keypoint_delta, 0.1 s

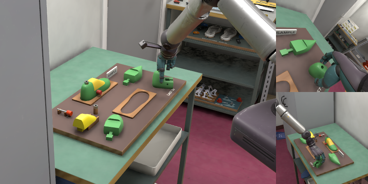R 137 718 1501, 0 100 0, 2 0 100, 57, tips 15 11 124, 24 83 125, 6 83 125, -10 40 66, -21 39 60. Camera 784, 3 47 88, 100 -6 0

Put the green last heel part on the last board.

R500500500500501504500501495t500506500i500494500m500494500r500500500l500500500
